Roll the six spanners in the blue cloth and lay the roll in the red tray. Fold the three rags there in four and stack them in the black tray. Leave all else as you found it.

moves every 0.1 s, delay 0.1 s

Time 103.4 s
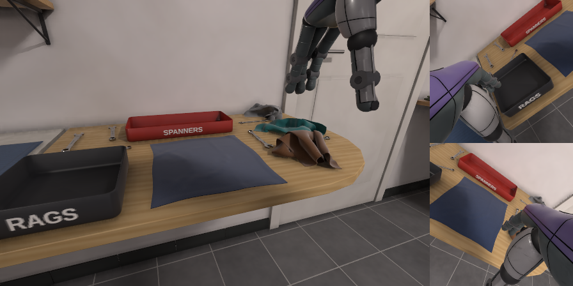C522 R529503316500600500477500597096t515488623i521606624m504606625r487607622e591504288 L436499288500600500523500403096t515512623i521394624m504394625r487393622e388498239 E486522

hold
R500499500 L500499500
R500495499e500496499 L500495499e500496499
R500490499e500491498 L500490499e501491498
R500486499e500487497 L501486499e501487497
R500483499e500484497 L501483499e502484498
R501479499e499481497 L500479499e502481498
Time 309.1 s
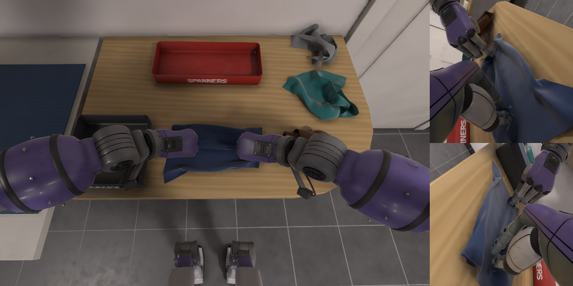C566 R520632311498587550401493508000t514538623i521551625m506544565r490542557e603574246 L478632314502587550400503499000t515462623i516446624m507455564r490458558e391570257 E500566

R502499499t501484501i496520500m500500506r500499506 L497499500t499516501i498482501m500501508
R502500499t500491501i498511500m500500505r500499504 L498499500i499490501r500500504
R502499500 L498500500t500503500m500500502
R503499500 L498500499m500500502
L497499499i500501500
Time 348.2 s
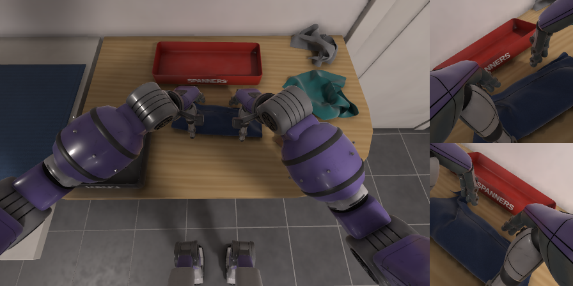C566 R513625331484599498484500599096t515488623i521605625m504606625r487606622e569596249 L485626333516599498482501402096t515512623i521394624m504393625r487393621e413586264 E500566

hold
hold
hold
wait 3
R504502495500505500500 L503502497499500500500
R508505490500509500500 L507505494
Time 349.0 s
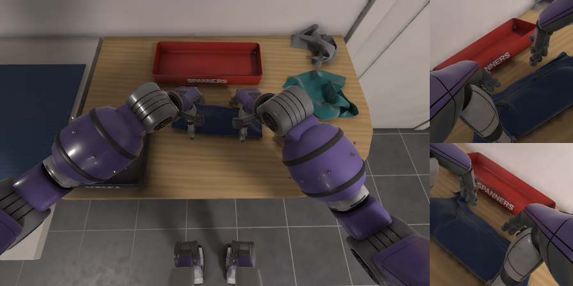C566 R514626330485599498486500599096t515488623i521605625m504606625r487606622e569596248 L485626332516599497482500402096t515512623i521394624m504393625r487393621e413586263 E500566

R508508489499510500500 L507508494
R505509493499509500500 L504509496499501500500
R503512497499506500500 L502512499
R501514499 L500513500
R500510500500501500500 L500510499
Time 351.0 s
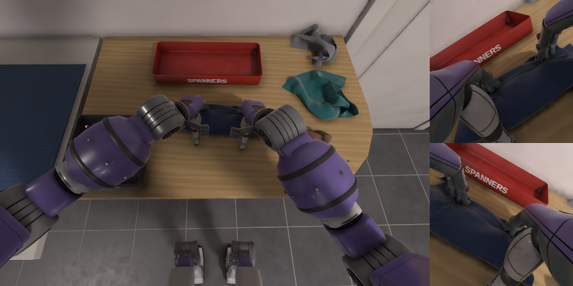C566 R517633329484599499499501600096t515488623i521607624m504606625r487606622e566597243 L487633332516599497481500402096t515512623i521394624m505395625r487393621e416588262 E500566

R500502507 L499503506m499499500
R500502507m500501500 L500503506
R500502507 L500502506m499498500
R500502507i501501500 L500502506
R500502507 L499502506
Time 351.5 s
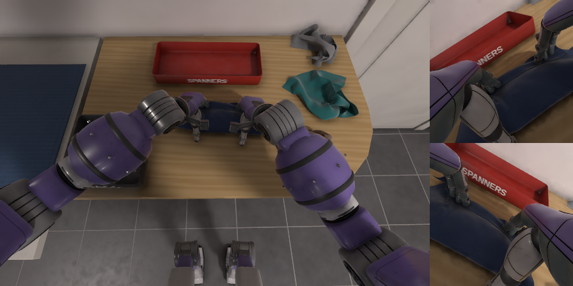C566 R516634332484599499499500600096t515488623i521606624m504606625r487606622e565597245 L487634335516599497481500402096t515512623i521394624m504394625r487393621e417588264 E500566

R500502507m499502500 L500502506
R501502507 L500502506
R501502507m499502501 L500502507
R500502507 L499503507
R500503508 L499502506
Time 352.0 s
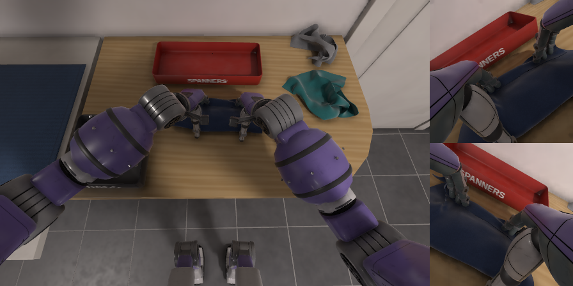C566 R516634335484599500499500600096t515488623i521606624m504607626r487606622e564597248 L487634338516599497481500402096t515512623i521394624m504394625r487393621e418588266 E500566

R500503508 L500502506
R500503507 L500502507m499498500
R500502507 L500503507
R500502507 L500503506
R500503507 L499502506
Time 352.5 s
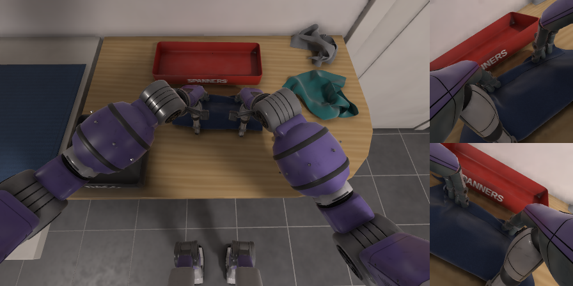C566 R516634339484599500499500600096t515488623i521606624m504607626r487606622e563597251 L487634341516599497481500402096t515512623i521394624m504393625r487393621e419587268 E500566

R500503506m500500499 L499502506
R500502505 Lm499499501
L500502503
hold
R501502501
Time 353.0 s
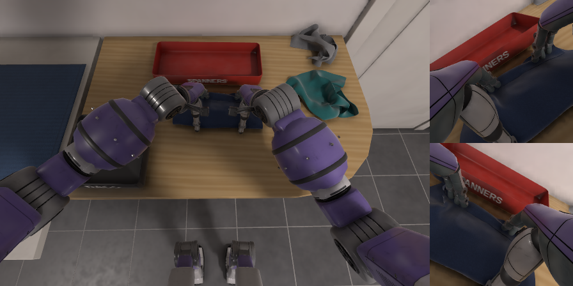C566 R516634341484599500499500600096t515488623i521606624m504606625r487606622e563597253 L487633343516599497481500402096t515512623i521394624m504393626r487393621e419587269 E500566

Rm499501501 L500503500m499500500
hold
R500502500m499501501
R500499499 L499500500
R500494499 L499494499499499501500
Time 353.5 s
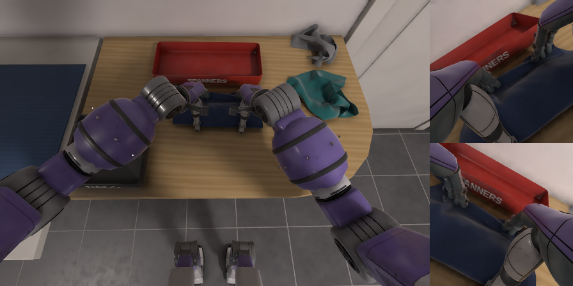C566 R517633341484599499499500600096t515488623i521606624m504607626r487606622e563597253 L487633343516599497481500402096t515512623i521394624m504393626r487393621e419587269 E500566

R500488499499499500500 L500488499m500500499
R500484498499498500500 L501484498499499500500
R498486494500495500500m501499499 L499487494m501500500
R496490489501491500500 L497491488500500500500
R496494487501490500500 L497495486
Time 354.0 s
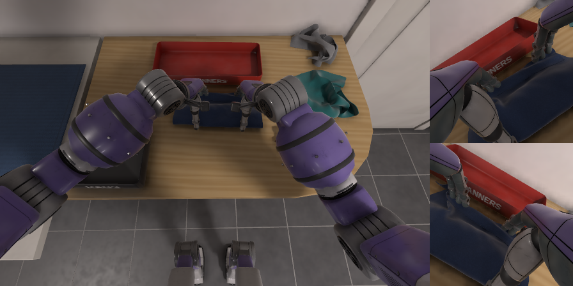C566 R516627337485599498490500599096t515488623i521606624m504606625r487606622e566596253 L486627339515599496483499402096t515512623i521394624m504393625r487393621e417586268 E500566

R496497488500491500500 L497497487501500500500
R497499492500494500500 L498499491
hold
hold
R500500500
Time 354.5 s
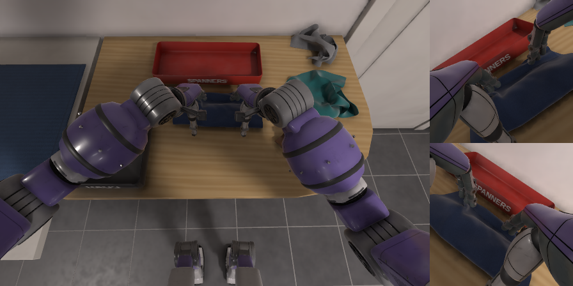C566 R515626335485599497483500599096t515488623i521606624m504606625r487606622e568595252 L486626336515599497483500402096t515512623i521394624m504393625r487393621e415587265 E500566

hold
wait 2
R501501503500502500500t500510501i500492501m500494500r500495500 L500501503500499500500t500496502i500509502m500505500r500506500
R502503505500504500500 L500502507500497500500
R502505506500505500500i500493501m500494501r500496500 L500504509500496500500t500494501i500506501m500504500r500506500
R502508506500505500500t500503501i500498501m500498501r500495500 L500507508500495500500t500494501m500505500r500504500
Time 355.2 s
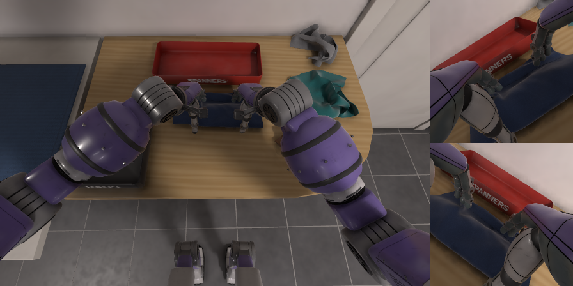C566 R515627336484599498488500599086t515497624i521598625m504600625r487601622e567596252 L486627338515599497486500401093t515508624i521402626m504398625r487399621e417587266 E500566

R502511505t499500500i500499500m500496500 L500510506t500497501i500499500m500499500
R501512503 L500512503t500497501i500502500m500501500
R500511502t500499500 L500511501t500502500i500501500m500502500
R500509501 L500509500t500502500i500499500m500501500r500503500
R500505500 L500505500t500494501i500503501m500502500r500504500
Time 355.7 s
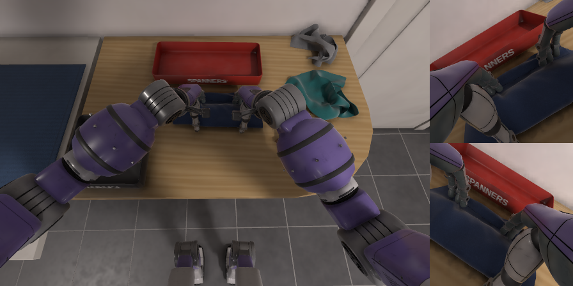C566 R516633338484599498490500600084t515497624i521597625m504596625r487597622e566596252 L486633340515599498489500401089t515505625i521403626m504401625r488403621e419588266 E500566

Lt500486502i500508501m500503500
Lt500484502i500509501m500504500
Lt500507498i500496499m500501500r500497500
Lt500510498i500495499m500501500r500500501
Lt500501500i500500499m500503500r500504500
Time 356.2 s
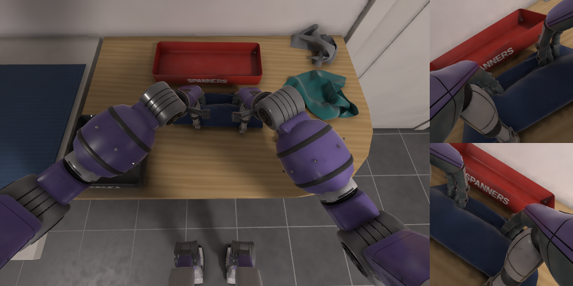C566 R516633338484599498490500600084t515497624i521597625m504596625r487597622e566596251 L486633340515599498489500401081t515501625i521405626m504404625r488405622e419589265 E500566

Lt500504499i500497499m500499500r500498500
R500500500500501500500t500505500i500495500m500495500r500496500 Lt500501499i500502500m500504500r500504500
Li500504500m500505500r500505500
Rt500504500i500495500m500495500r500496500 Lt500499499i500504500r500505500
Rt500504500i500495500m500495500r500496500 Lt500497500i500503500m500505500r500505500
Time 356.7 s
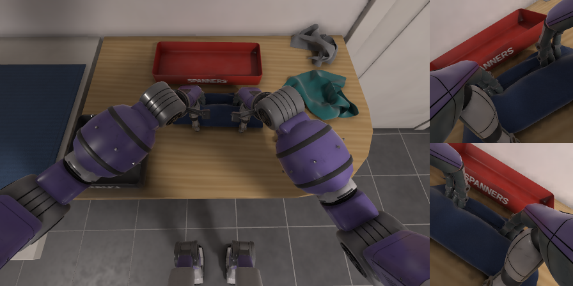C566 R516633338484599499491500600074t515502625i521591625m504591625r487593622e565596251 L486633340515599498489500401076t515500624i521410626m504410625r488410622e419589265 E500566

Rt500504500i500495500m500495500r500496500 Lt500496500i500504500m500505500r500505500
Rt500504500i500495500m500495500r500496500 Lt500496500m500505500r500505500
Rt500504500i500495500m500495500r500496500 Lt500496500i500504500m500505500r500505500
Rt500504500i500495500m500495500r500495500 Lt500496500i500504500m500505500r500505500
Rt500504500i500495500m500495500r500495500 Lt500496500i500504500m500505500r500505500
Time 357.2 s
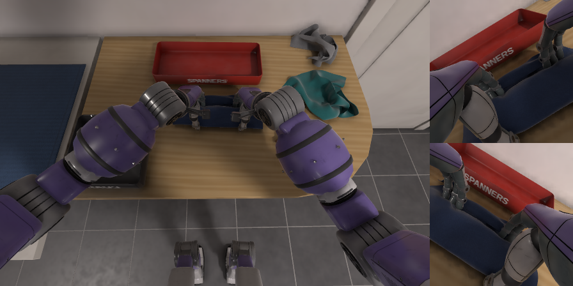C566 R516633338484599499491500600061t515508625i521584625m504584625r487586622e565596251 L486633340515599498489500401064t515495625i521415626m504416626r488418622e419589265 E500566

R500501500t500504500i500495500m500495500r500495500 Lt500496500i500504500m500505500r500505500
Rt500504500i500495500m500495500r500495500 Lt500496500i500504500m500505500r500505500
R500502500t500504500i500495500m500495500r500495500 L500501500t500496500i500504500m500505500r500505500
Rt500504500i500495500m500495500r500495500 Lt500496500i500505500m500506500r500505500
R500502500t500504500i500495500m500495500r500495500 L500502500t500496500i500505500m500506500r500505500
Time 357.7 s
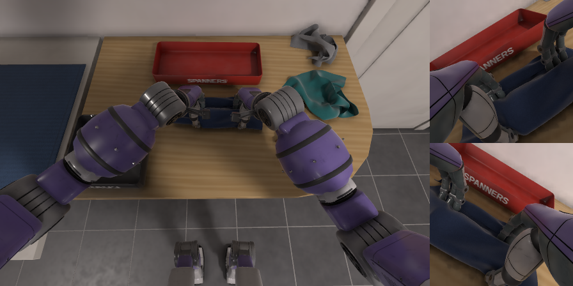C566 R516633338484599499491500600050t515512625i521578625m504578625r487578622e565596251 L486633340515599498489500401052t515489625i521422626m504424626r488426622e419589265 E500566

Rt500505500i500495500m500495500r500495500 Lt500495500i500506500m500506500r500505500
Ri500495500m500495500r500495500 Lt500495500i500506500m500506500r500505500
Rt499500500i499495500m500494500r500494500 L500502500t500495500i500506500m500506500r500505500
Rt500506499m500498499r500494500 Lt500495500i500506500m499506500r500505500
R500500499t500517497i499491498m500496498 L500501499t500494500i501506500m499506500r500505500
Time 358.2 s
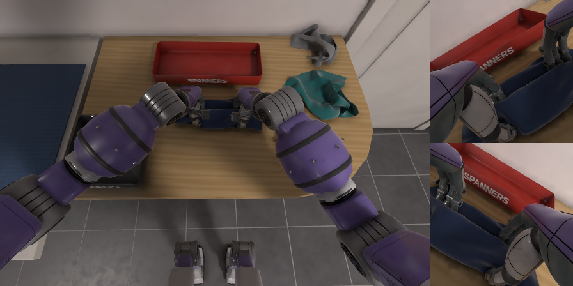C566 R516634338484599499491500600040t516516624i521572626m504572625r487569622e565596251 L486633340515599498489500401035t515482625i521432626m504432626r488434622e419589265 E500566

Rt501527495i500486497m500493498r500497500 L500501499t500494500i501506500m500506500r500505500
R500501500t501526494i500485496m500492498r500497500 Lt500494500i500506500m500506500r500505500
Rt501518496i500488497m500493499r500496500 Lt500493499i500507499m500507499r500505500
Rt500505499i500494499m500496500r500494500 Lt500493500i500507500m500506500r500505500
R501503500t500499501i500498501m500499501 Lt500494500i500506500m500506500r500505500
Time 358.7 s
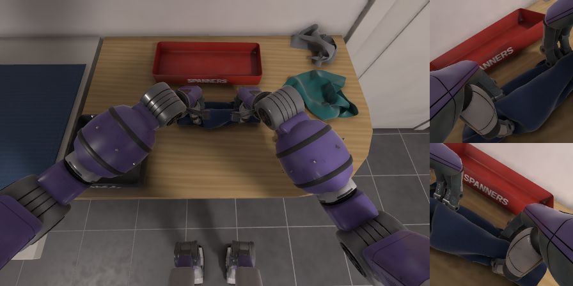C566 R516633338484599499491499600015t516533622i521562624m504563623r487563622e565596252 L486633340515599498489500401020t515475625i521440626m504441626r488443622e419589266 E500566

R501502500t499497501i500500501m500500501r500496499 Lt500493500i500507500m500506500r500505500
Rt499499501i500499501m500499501r500497499 Lt500496499i500509499m500506499r500506500
R500502499r500497500 L500501500i500507499m500507499r500506500
R500501499t500502500i500498500m500498500r500497500 Li499504498m500507499r500506500
Rt500504500i500497500m500497500r500497500 Lm500507499
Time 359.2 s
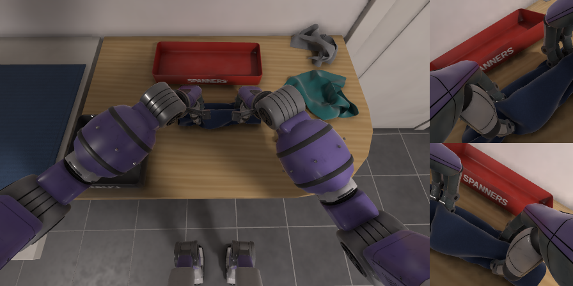C566 R516632338484599499491500600017t516530623i521561625m504563625r487559622e565596251 L486633340515599498489500401017t515478625i522445627m504446626r488450622e419589265 E500566

Rt500506499i500496499m500497500 Lt500488498i499508498m501503498
Rt500507498i500494498m500496499r500498500 Lt501479495i499512496m501504497
Rt500506499i500494499r500498500 L500501500t502470491i499517493m501507495
Rm500498500 L500500500t503471490i498518492m500507496
L500500500
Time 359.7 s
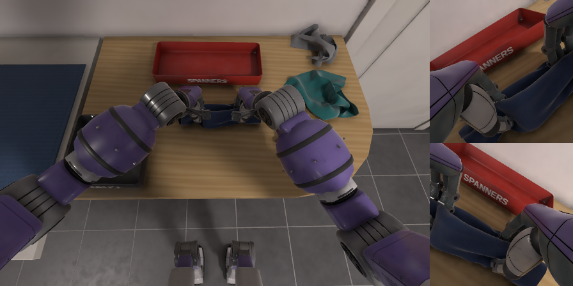C566 R516632338484599499491500600014t516531624i522562626m504559625r487556622e565596252 L486633340515599498489500401007t516471624i525448626m504449624r488453622e419589265 E500566

R500501500t500507499i499492498m500498500r500498500 Lm501507497
Rt500509497i499491497m500497499 Lt501472490m501508497
Rt501511497i499490497m500497499r500498500 L501501500i494518492
Rt501510497
Rt501510498 L500502500t502473490i495520492m501506497
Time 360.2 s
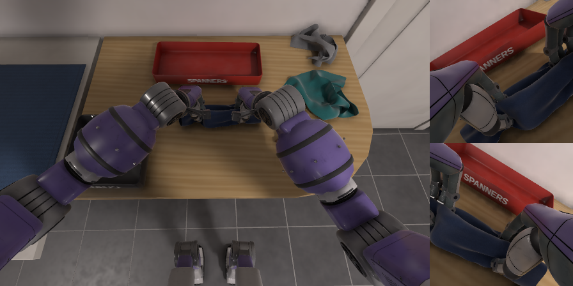C566 R516633338485599498491500600011t515532623i521560626m504557624r487554622e565596251 L486633340515599498489500401005t516469624i523447626m504451624r488453622e420589265 E500566

Rt501511497i500491497m500498499
Rt501513497i500490497m500497499 Lt502473490i498521491m500507497
Rt501514496m500496499r500499500 L499501500
R500501500t501515495i499489496
Rt501517495i499488496m500496499r500498499
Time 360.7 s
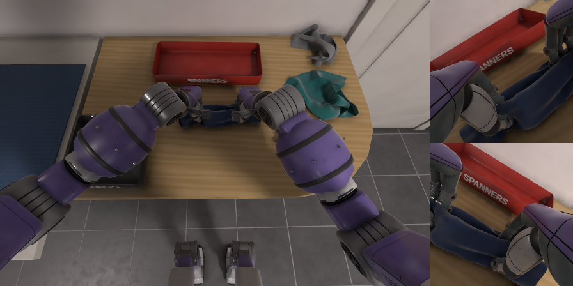C566 R516633338484599499491500600009t516533624i521559626m504555624r487554622e565596251 L486633340515599498489500401004t516469624i520448626m503452624r488453622e419589265 E500566

Rt501518494i499487496 L500501500t502472489
Rt502519493i499486495
R500502501t502520493i499485495m500495498r501497500
Rt502521492
R500501500t502522492i500485494
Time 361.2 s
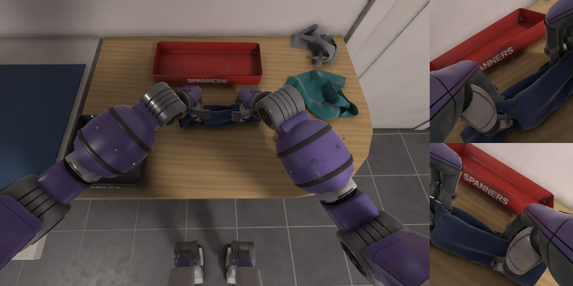C566 R516633338485599498491500600006t516534623i521558626m504553624r488554623e565596252 L486633340515599498489500401004t516469624i520448626m503452624r488453622e419589265 E500566

R500501500t502524491i500484494m501495498 L500502500
Rt502524491i499483494r501494497
L500501500
Rm500495498
Rt502525490i499483493r500495498
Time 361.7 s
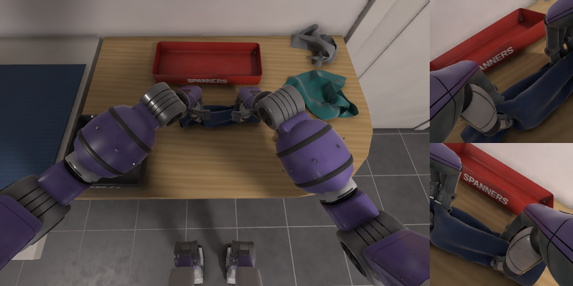C566 R516633338484599498491500600006t516534624i521557626m504552624r487553622e565596252 L486633340515599498489500401004t516469624i520448626m503452624r488453622e419589265 E500566

hold
hold
Rt502526490r501495498
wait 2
R499496500t502523491i499484494 L500496501t502474491i499518492m502506498
R499490501t501522493i499485495m500497499 L500489501t501476492i499517493m501505498
R499481503t501520493i499486495 L500481503t501477493m501505498
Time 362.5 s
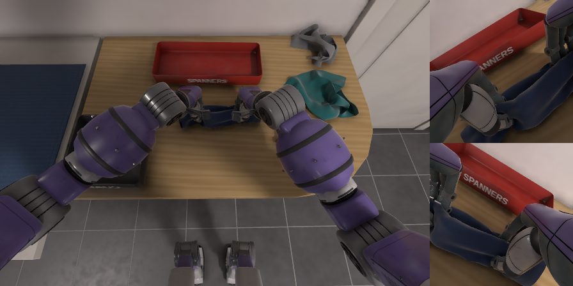C566 R516632338485599498491501600006t516533624i522557626m504552624r487552622e565596252 L485632340515599498489500401004t516470624i520448626m504452625r488453622e419588266 E500566

R499476503 L500476504t501478493i499516494
R498473505t501520493 L499473505
R496473507t501520494i498487495r501496498 L497473506
R495474508 L495474508t502478493i503514495
R495475509t501518494i498488496m500498499r500497499 L495476510
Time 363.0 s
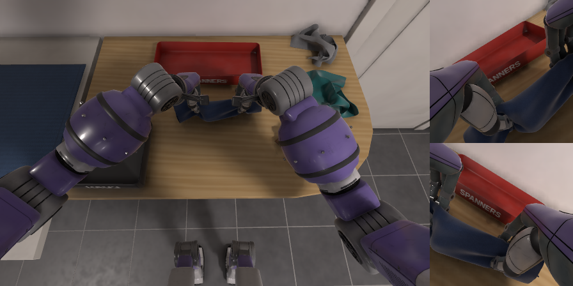C566 R515619341485599499491500600006t515533625i521556626m504551624r488552622e564595258 L485620342515599498489500401005t515471625i517449625m504453624r488453622e418586270 E500566

R495477511t502520494i499487496m500497499 L495478511
R494479512 L495479511i496513495
R493480515r501497498 L495480514
R493482517i499487495m500497499r501496498 L494482517t500478494
R493483519r501497499 L494483520
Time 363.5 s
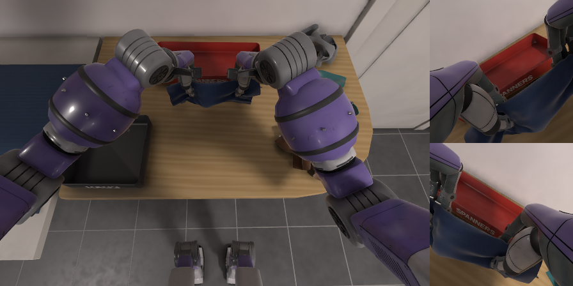C566 R511607348485599498491500600006t515532625i521556626m504551624r487551622e560592269 L481608350515599498489500401005t515471625i520449626m504454624r488453622e418581277 E500566

R493484520 L494484520e499489515
R494487518e497490520 L494487517e499490513
R496491513t501521493i499487496m501497499e502491515 L495492513e500493508
R498495507e503494508 L498496507e501497504
Le500499501
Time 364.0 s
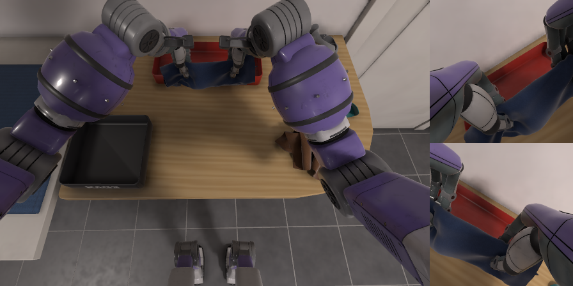C566 R509602356485599498491500600005t516532625i521555627m504550625r488550622e558587278 L479602358515599498489500401005t515471625i520449626m504453624r488453622e418577283 E500566

R500500500m500496498 L500500500
hold
hold
hold
hold
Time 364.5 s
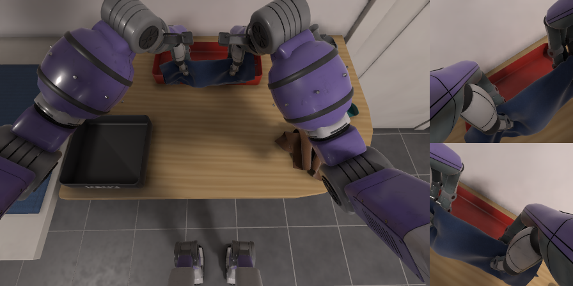C566 R509602356485599498491500600005t515532625i520555627m504550624r488550622e558587278 L479602358515599498489500401005t515471625i520449626m504453624r488453622e418577283 E500566

Ri500487495
hold
hold
Rt501522493
hold
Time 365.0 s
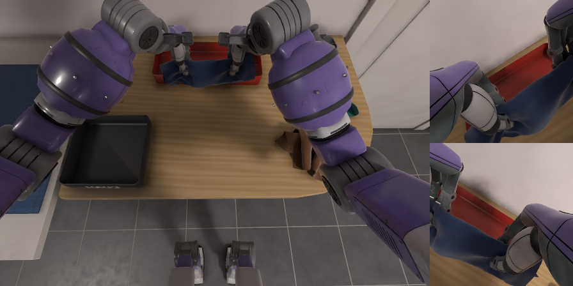C566 R509602356485599498491500600005t516532625i522555626m504550624r488550622e558587278 L479602358515599498489500401005t515472626i520449626m504453624r488453622e418577283 E500566

hold
hold
hold
hold
hold
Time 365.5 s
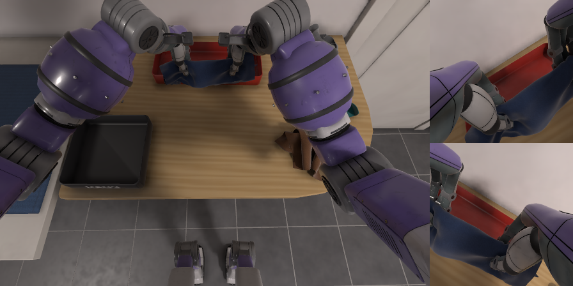C566 R509602356485599498491500600005t516532626i522555626m504550624r488550622e558587278 L479602358515599498489500401005t515472626i520449626m504453624r488453622e418577283 E500566

hold
hold
hold
hold
hold
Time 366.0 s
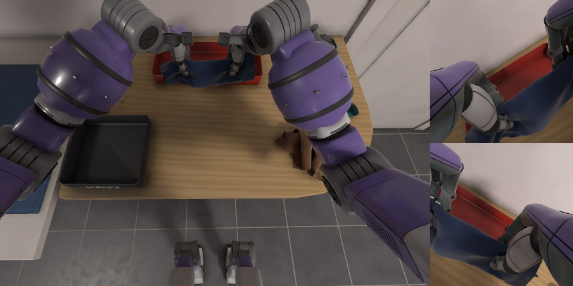C566 R509602356485599498491500600005t516532626i522555626m504550624r488550622e558587278 L479602358515599498489500401005t515472626i520449626m504453624r488453622e418577283 E500566

hold
hold
hold
hold
Rr500498499
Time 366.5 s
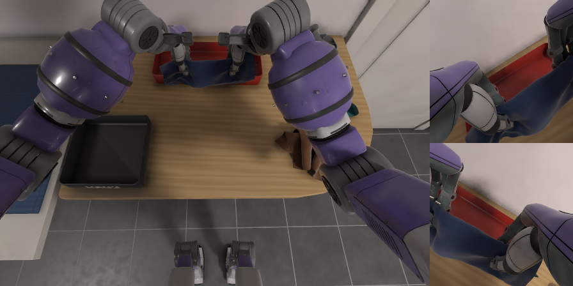C566 R509602356485599498491500600005t516532626i522555626m504549624r488550622e558587278 L479602358515599498489500401005t515472626i520450626m504453624r488453622e418577283 E500566

hold
hold
hold
hold
hold
